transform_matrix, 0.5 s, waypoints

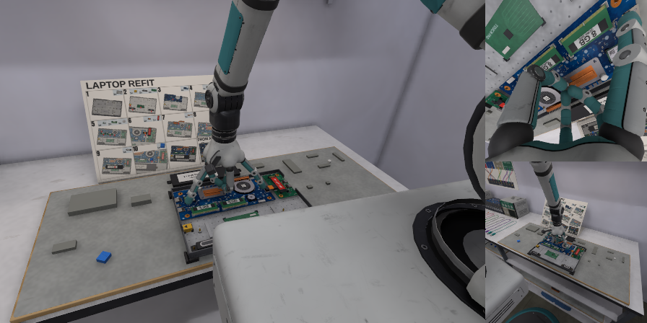R 576 103 53, 0 -1 -100, 100 8 0, 6, tips 0 -11 132, 102 -33 138, 7 8 133, -7 9 133, -101 -33 138. Base. Camera -2 248 501, 81 -27 -52, -29 -96 5
matrix: -0.080 0.997 -0.002 0.576 0.997 0.080 -0.005 0.103 -0.005 -0.002 -1.000 0.053; gripper: 0.006; thumb: 0.000 -0.011 0.132; index: 0.102 -0.033 0.138; middle: 0.007 0.008 0.133; ring: -0.007 0.009 0.133; little: -0.101 -0.033 0.138
base: 0.000 0.000 0.000

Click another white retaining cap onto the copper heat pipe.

matrix: -0.079 0.997 -0.001 0.576 0.997 0.079 -0.002 0.102 -0.002 -0.002 -1.000 0.050; gripper: 0.000; thumb: 0.000 -0.010 0.131; index: 0.101 -0.033 0.138; middle: 0.004 0.006 0.132; ring: -0.005 0.007 0.131; little: -0.102 -0.034 0.138
